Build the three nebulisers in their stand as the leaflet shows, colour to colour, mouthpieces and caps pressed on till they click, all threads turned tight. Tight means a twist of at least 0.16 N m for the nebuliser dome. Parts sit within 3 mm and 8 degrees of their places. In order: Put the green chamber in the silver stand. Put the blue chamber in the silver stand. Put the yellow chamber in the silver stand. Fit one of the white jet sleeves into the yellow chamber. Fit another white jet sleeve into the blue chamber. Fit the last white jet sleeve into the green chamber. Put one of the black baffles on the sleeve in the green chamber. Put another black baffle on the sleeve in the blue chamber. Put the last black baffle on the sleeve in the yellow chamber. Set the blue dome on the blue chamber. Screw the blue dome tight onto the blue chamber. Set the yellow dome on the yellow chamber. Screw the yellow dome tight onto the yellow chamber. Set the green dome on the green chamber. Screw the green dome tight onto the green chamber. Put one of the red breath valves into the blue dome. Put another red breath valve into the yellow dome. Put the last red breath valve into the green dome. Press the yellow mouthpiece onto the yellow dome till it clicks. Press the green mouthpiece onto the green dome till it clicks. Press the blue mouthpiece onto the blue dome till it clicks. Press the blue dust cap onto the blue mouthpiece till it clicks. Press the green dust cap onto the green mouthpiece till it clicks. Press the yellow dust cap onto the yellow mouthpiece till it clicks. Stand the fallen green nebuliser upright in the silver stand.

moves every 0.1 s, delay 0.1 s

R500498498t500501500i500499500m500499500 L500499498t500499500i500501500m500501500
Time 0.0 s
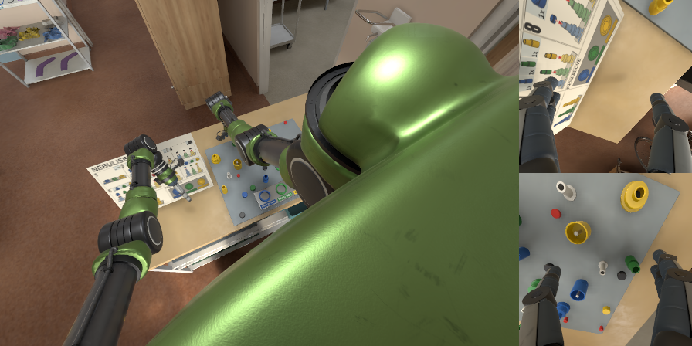C564 R467714396500600500426500568126t500425646i512574647m488574647e495630336 L410703333500600500574500432126t500575645i512426647m488426647e427622266 E453563

R497498503504503501500t500509500i500491500m500491500 L492498498502496502500t500491500i500509500m500509500
R493496512510508503500t500512500i500488500m500488500 L480497498504490504500t500488500i500512500m500512500
R491493517516515503500t500511500i500489500m500489500 L467496494504483507500t500489500i500511500m500511500
R493489519518521503500t500510499i500490499m500490499 L458494488503478508500t500489500i500511500m500511500
R496485516518528503500t500511500i500489500m500489500 L451491480502473509500t500489500i500511500m500511500
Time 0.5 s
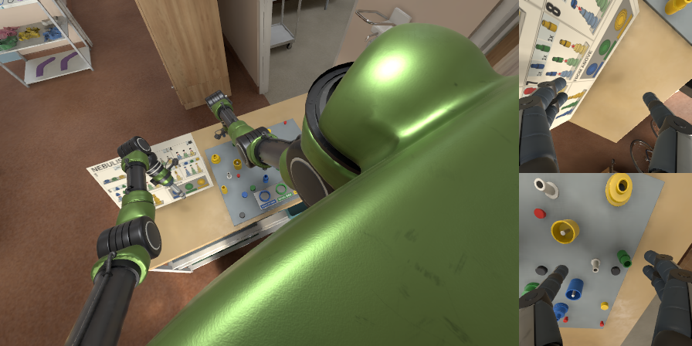C564 R465713400498599511434491574107t500437646i512561647m488561647e495632334 L403703332495600503581505441108t500563646i512438647m488438647e425624264 E453563

R499480514518532503500t500511500i500489500m500489500 L447488473501469509500t500489500i500511500m500511500
R502476510518537504500t500512500i500488500m500488500 L444485466501464509500t500489500i500511500m500511500
R505472506518541505500t500511500i500489500m500489500 L443482458501461509500t500489500i500511500m500511500
R507469501517544506500t500511500i500489500m500489500 L444480451501458508500t500489500i500511500m500511500
R509466495516547507500t500506500i500495500m500495500 L447477444502455507500t500489500i500511500m500511500
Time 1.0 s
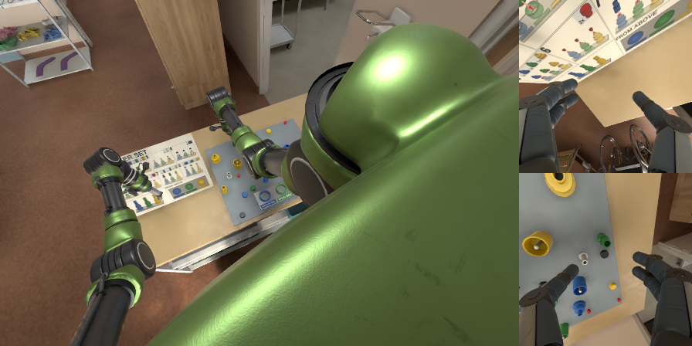C564 R465705406505594535475468591074t500454646i512545647m488545647e500638328 L382698321483598499597517483075t500547646i512454647m488454647e420632252 E453563

R510463488513548509500t500512498i500491499m500491499 L451474438503453506500t500495500i500504500m500504500
R511461482511550510500t500503500i500497500m500497500 L457472433503451505500t500480496i500516498m500516498
R511460474508550512500t500505500i500496500m500496500 L466469429503451504500t500495499i500504499m500504499
R511460467505550514500t500520496i500484498m500484498 L474468427504450503500t500480495i500516497m500516497
R510460460502549515500t500503500i500498500m500498500 L483466427505451501500t500507502i500496501m500496501
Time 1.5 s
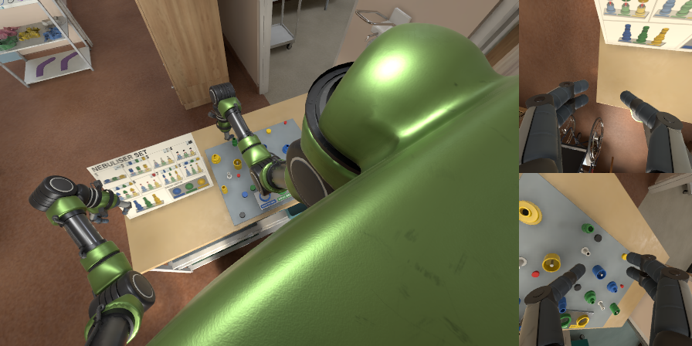C564 R469690401520589542540454579057t500463645i512537647m488537647e506645318 L364687296479597489585523546045t500530644i512468646m488468646e419643234 E453563

R508460454499548517500t500497500 L492465428506452499500i500495501m500495501
R506461448496545517500t500489502 L500465431507454498500t500512502
R504462445493542518500 L507465435507456497500
R502463444491538518500 L513466440508459496500
R500464444489535517500 L517466446508462496500
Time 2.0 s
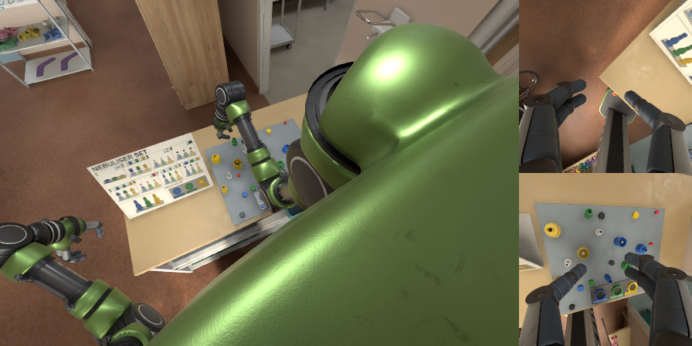C564 R471675382520595526588471539055t500463645i512535647m488535647e513651306 L361673269489599488540515590055t500537645i512464647m488464647e426650217 E453563

R499466445488530516500 L520469453508466496500
R498468448488526515500 L522471459508469496500
R498471453489522513500 L521474466508474496500
R498475459490518511500 L520477473507478496500
R499481470492513508500 L515483481505484497500
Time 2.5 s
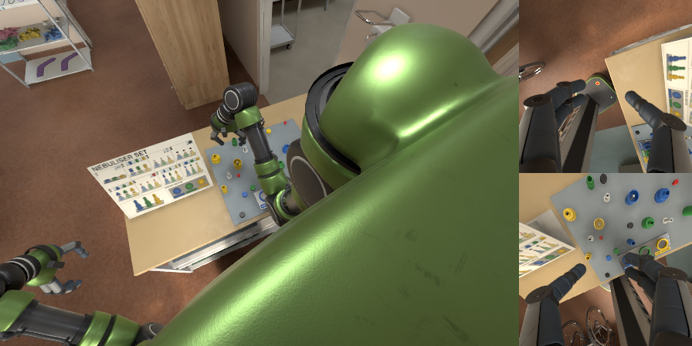C564 R470662362505600506600494504055t500463646i512535647m488535647e518654297 L369662252498600497498503600056t500537645i512464647m488464647e435654207 E453563

R499489482495507505500
hold
hold
L501499499
hold
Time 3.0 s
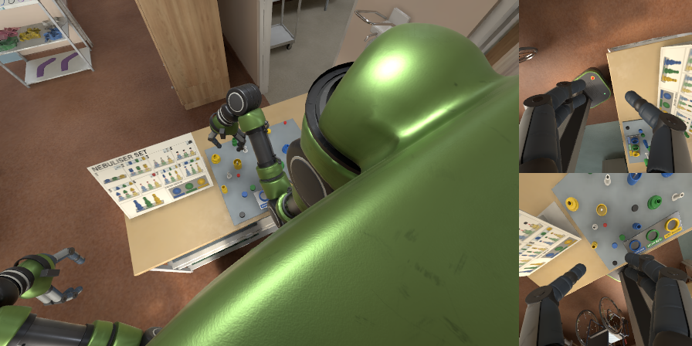C564 R469658356500600500600500496055t500463646i512535647m488535647e519654294 L372658249500600500487500599056t500537645i512464647m488464647e438655205 E453563

hold
hold
R502499499
R502499498 L501499498
hold
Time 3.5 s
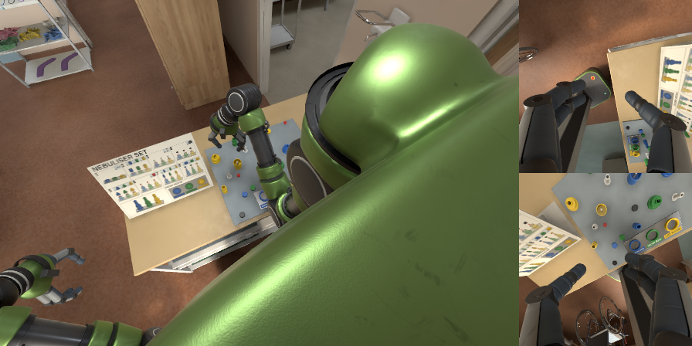C564 R470658356500600500600500496055t500463646i512535647m488535647e519655294 L372658249500600500487500599056t500537645i512464647m488464647e438655205 E453563

hold
hold
B500499499
B499493494
L502500499 B496483485
L504499501 B493471475
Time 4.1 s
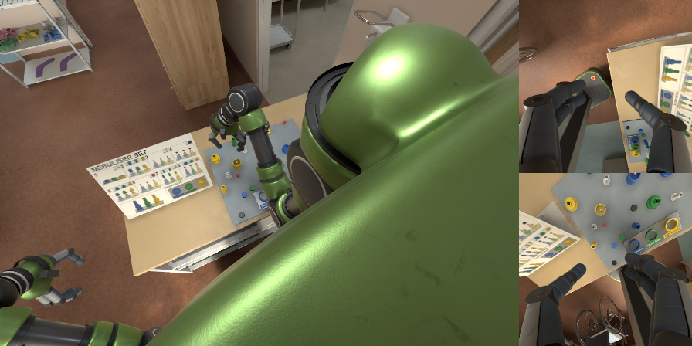C564 R470658356500600500600500496055t500463646i512535647m488535647e520655295 L372658248500600501487500599056t500537645i512464647m488464647e439655206 E453563

B490460466
B488451458
B486445452
B485442449
B485440448
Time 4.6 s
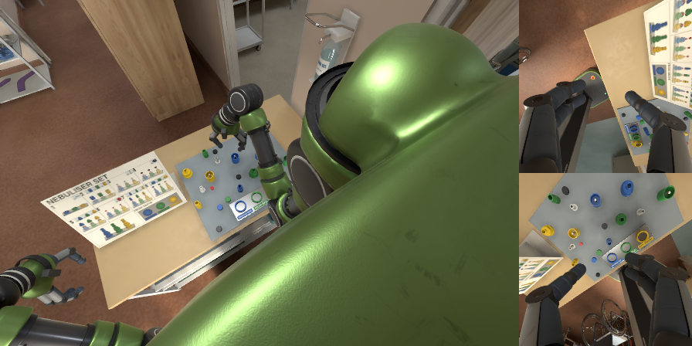C564 R471658356500600500600500496055t500463646i512535647m488535647e520655294 L373658248500600500487500599056t500537645i512464647m488464647e439655205 E453563

B485441449
B486445451
B487451455
B489458462
B492466471
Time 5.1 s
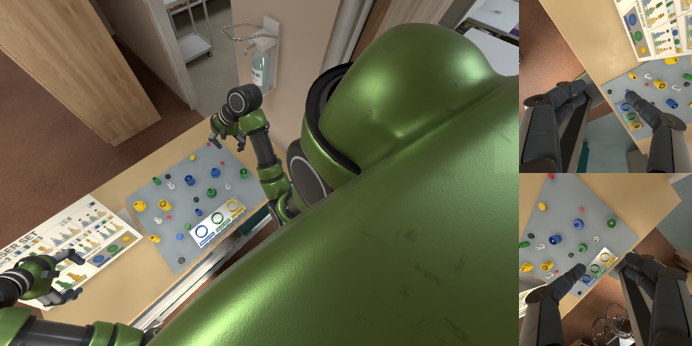C564 R470658355500600500600500496055t500463646i512535647m488535647e519655293 L372658248500600500487500599056t500537645i512464647m488464647e438655204 E453563

B495477480
B498489490
hold
hold
hold
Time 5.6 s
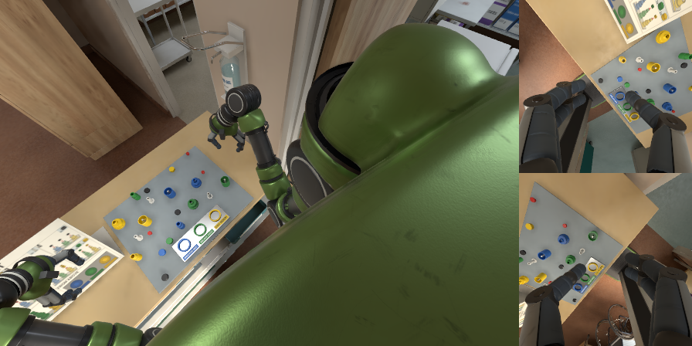C564 R469658355500600500600500496055t500463646i512535647m488535647e518654293 L371658247500600500487500599056t500537645i512464647m488464647e436655204 E453563

hold
hold
hold
hold
hold
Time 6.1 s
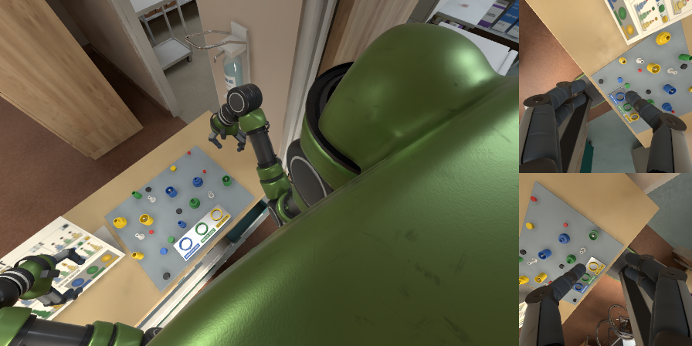C564 R470658355500600500600500496055t500463646i512535647m488535647e519655294 L372658248500600500487500599056t500537645i512464647m488464647e438655205 E453563

hold
hold
R501499499
hold
hold
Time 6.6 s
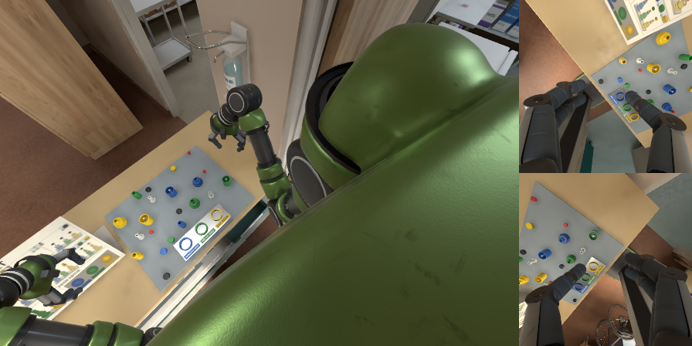C564 R470658356500600500600500496055t500463646i512535647m488535647e520655294 L372658248500600500487500599056t500537645i512464647m488464647e439655205 E453563

R501500499
R500504499e500504501 L501504499e499504500
R500510499e500510501 L500510499e499510500
R501517499e499518501 L500517499e499518500
R501524499e500524500 L501524499e500524500
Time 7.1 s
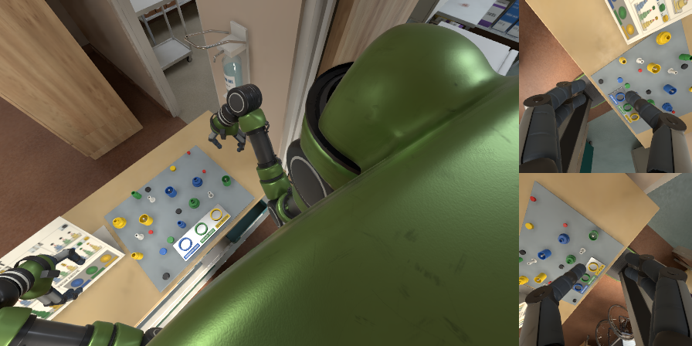C564 R470658355500600500600500496055t500463646i512535647m488535647e520655294 L372658248500600500487500599056t500537645i512464647m488464647e439655205 E453563

R501531499e501528498 L501531500e502528499
R501534500e501529497 L501534500e503529499
R501532499e501529498 L501532499e502529499
R501529499e500528500 L501529499e501529500
R501528499e500528500 L501528499e500528500
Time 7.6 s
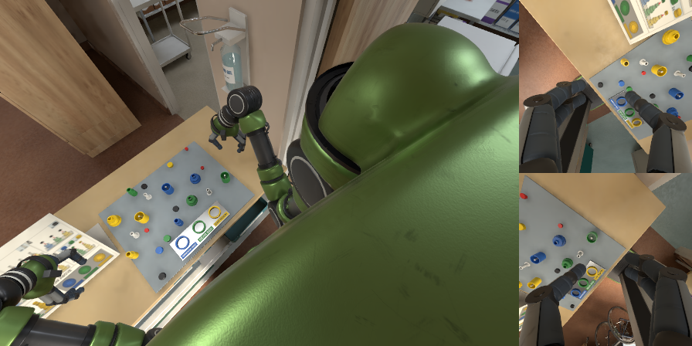C564 R470660355500600500600500496055t500463646i512535647m488535647e520655293 L372660248500600500487500599056t500537645i512464647m488464647e439655204 E453563

R500526499e499528501 L501527499e499528500
R500527500e499528501 L501527499e499528500
R501527500e499528501 L501527499e499528500
R501527500e500528501 L501527499e499528500
R501528499e500528500 L501528499e500528500
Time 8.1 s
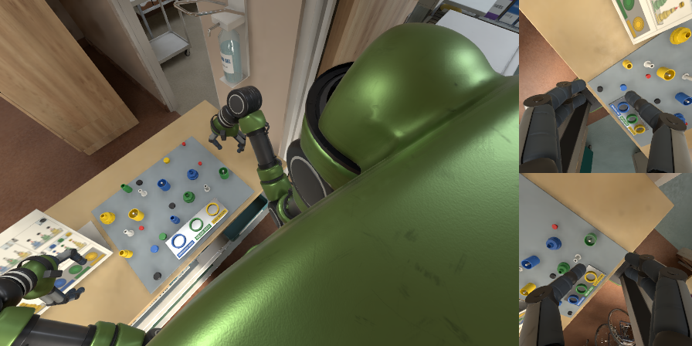C564 R470660356500600500600500496055t500463646i512535647m488535647e520655293 L372660248500600500487500599056t500537645i512464647m488464647e440655204 E453563

R501527499e500528501 L501527499e499528500
R501528499e500528500 L500528499e499528500
R501527499e500528501 L500527500e499528501
R501527499e499528501 L500527500e499528501
R501524499e498528503 L501524500e497528501
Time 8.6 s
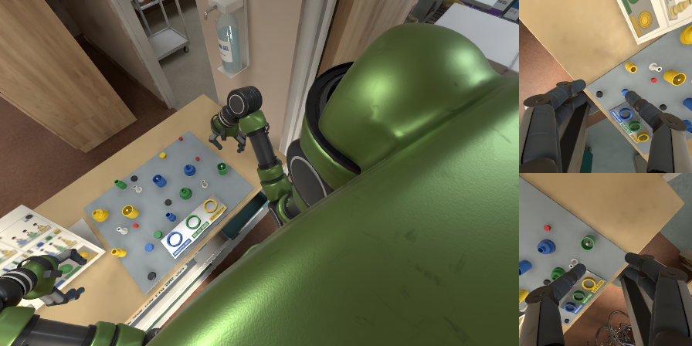C564 R470660356500600500600500496055t500463646i512535647m488535647e520655293 L372660248500600500487500599056t500537645i512464647m488464647e439655204 E453563

R500518499e497525505 L501518499e495525502
R500511500e498517504 L501511499e496517502
hold
hold
hold
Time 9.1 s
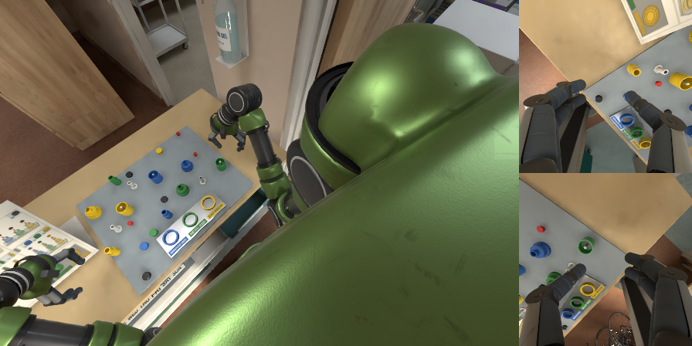C564 R470658356500600500600500496055t500463646i512535647m488535647e520654294 L372658248500600500487500599056t500537645i512464647m488464647e438655205 E453563

hold
R501500499 E505500
E525498
E557496
E591494
E616493
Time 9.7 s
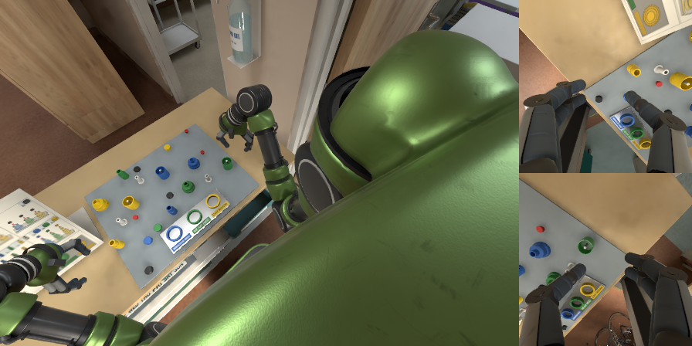C564 R481658357500600500599500487055t500463646i512535647m488535647e525655292 L374658259500600500496500600056t500537645i512464647m488464647e436655210 E458563

E626492
E620493
E598494
E564496
hold
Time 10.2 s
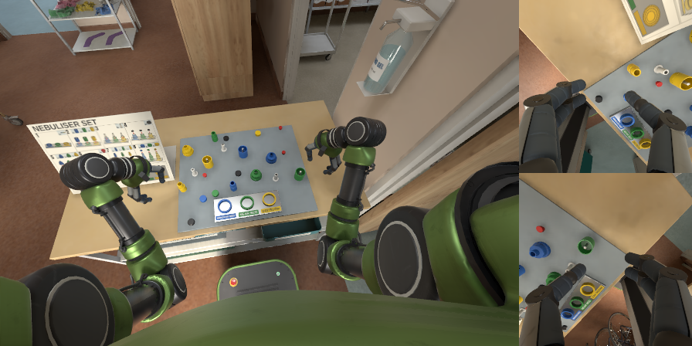C561 R557659343500600500573500432055t500463646i512535647m488535647e554655264 L413659325500600500555500584056t500537645i512464647m488464647e435655249 E493561

hold
hold
hold
hold
hold
R496506503500497500500
